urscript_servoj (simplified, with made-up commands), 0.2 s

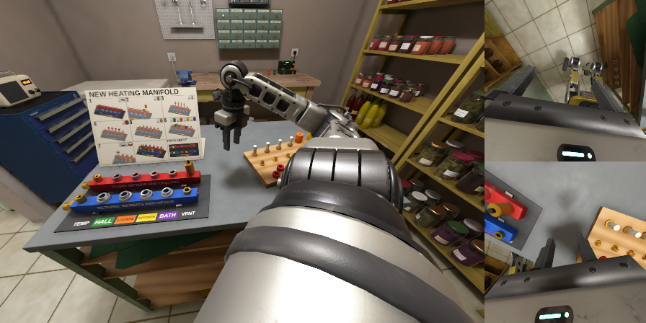R joints -14 76 35 110 -97 108 21, 332 -472 136, 8 0 -100, -14 -99 -1, 42. L joints -6 128 38 115 136 -95 43, 306 264 318, 0 0 -100, 0 -100 0, 110. Torso joints 382. Base. Head -62 38. Camera 81 -76 428, 37 -69 -62, -88 -47 0
right: servoj([-0.2516, 1.3302, 0.6051, 1.9259, -1.6986, 1.8896, 0.3702])
right: rq_move(159)
left: servoj([-0.1106, 2.2355, 0.6588, 2.0132, 2.3823, -1.6615, 0.7495])
left: rq_move(0)
set_torso([0.382])
set_base([0.000, 0.000, 0.0000])
set_head([-1.0810, 0.6692])

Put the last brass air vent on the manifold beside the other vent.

right: servoj([-0.4575, 1.1946, 0.9130, 1.9249, -1.8003, 1.9757, 0.3193])
left: servoj([-0.1104, 2.2371, 0.6595, 2.0118, 2.3827, -1.6626, 0.7493])
set_base([0.000, 0.000, -0.0001])
